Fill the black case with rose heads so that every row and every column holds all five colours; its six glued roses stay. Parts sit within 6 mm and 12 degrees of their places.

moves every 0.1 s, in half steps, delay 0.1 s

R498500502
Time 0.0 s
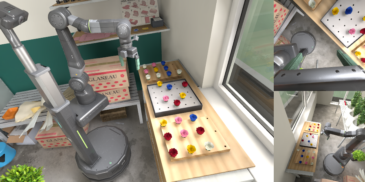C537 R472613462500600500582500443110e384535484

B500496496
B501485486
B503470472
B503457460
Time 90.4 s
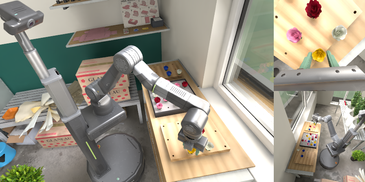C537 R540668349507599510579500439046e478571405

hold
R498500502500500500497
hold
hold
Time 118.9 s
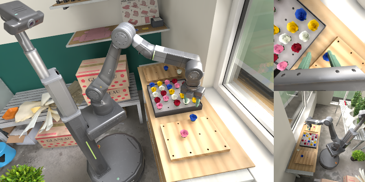C537 R555651406507599509579500439052e474555437

R501530466
R499518488
R498506498
hold
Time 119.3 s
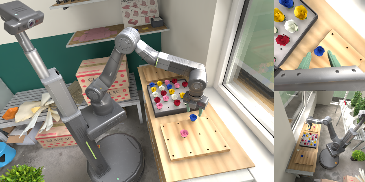C537 R556657397507599509579500439052e478559432

R498498500
R498502500500500498497
R498522500500500498496
R496544500500500500500
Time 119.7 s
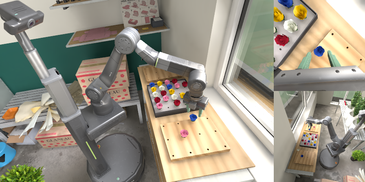C537 R556658397508599509579499439052e478559432

R498548500
R498540500500500500497
R498528502
R496516502500500500497
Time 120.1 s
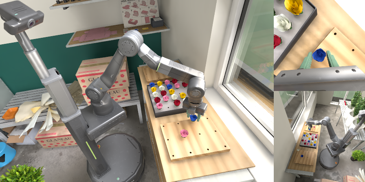C537 R556668397507599509579500439045e481562431

hold
R498504500500500500497
R498504500
hold
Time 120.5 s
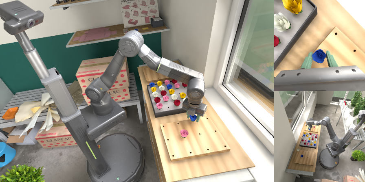C537 R556669397508599509579500439041e482563430

R498500500500500500497
R496480502
R496456502
R493430507500500500497
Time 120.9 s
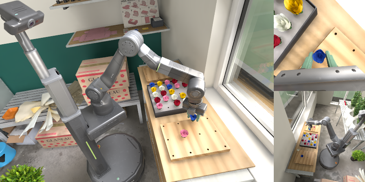C537 R556666397507599509579500439039e481562431

R485416513
R467420531
R448436547
R435456558500500500497
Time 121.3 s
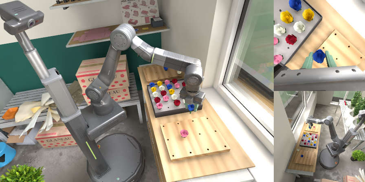C537 R551650402508599509579500439037e473555434

R428476565500500500496
R426492569500500500508
R428506567
R435522560500500502508
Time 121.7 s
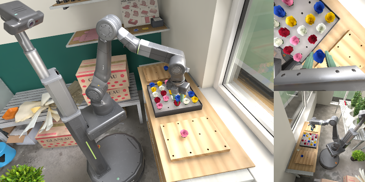C537 R535646416508599509579499439035e458544443

R444536549
R465542531
R483538516
R492524505
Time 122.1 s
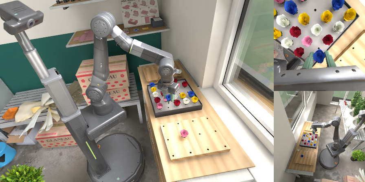C537 R526655425507599509579500439035e452542447

R496506502
hold
hold
hold
hold
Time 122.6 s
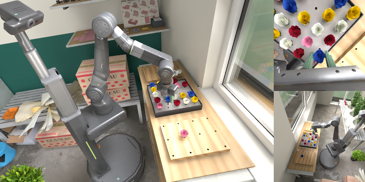C537 R525656425507599509579500439034e452542447

R500520500
R502540502
R502542502
R498534500
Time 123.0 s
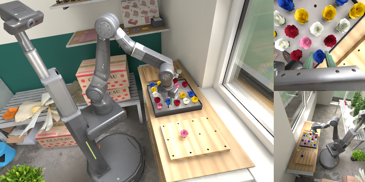C537 R526662425507599509579500439034e455543446

R498526500500500498500
R498520502500500498518
hold
hold
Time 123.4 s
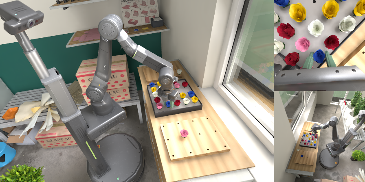C537 R526667425508599509579499439034e459545446

hold
hold
R498500500
hold
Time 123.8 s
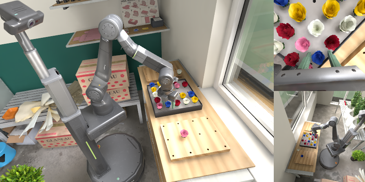C537 R526667425508599509579499439052e459545446

hold
hold
R498466502
R498434498
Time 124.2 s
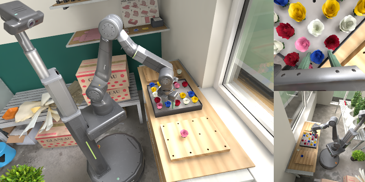C537 R526667425508599509579500439052e459545446

R502426476
R509438447
R517462422
R519482406
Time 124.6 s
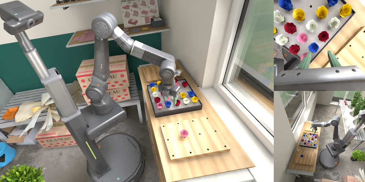C537 R528652417508599509579499439052e453542445

R521494400
R521496400500500500500
R521498400
R521500400
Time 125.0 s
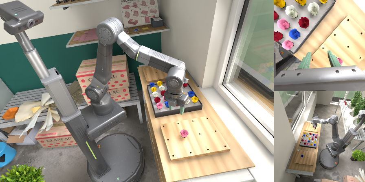C537 R532651395507599510579500439052e459546435

R519508404
R516516414
R513526441
R507530467
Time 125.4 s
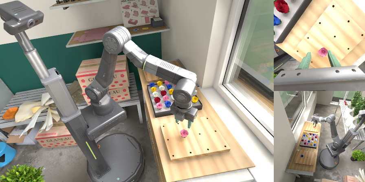C537 R537653375507599510579500439052e467554424

R501518488
hold
R498500502
hold
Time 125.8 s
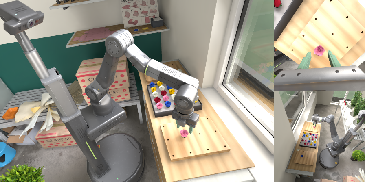C537 R537657372508599509579500439052e470557420

hold
hold
R500498502
hold
hold
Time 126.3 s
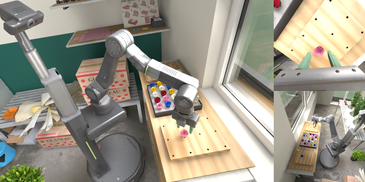C537 R538657372508599509579500439052e470557420

hold
R498524502500500500497
R498548502
R498550502
R498540500
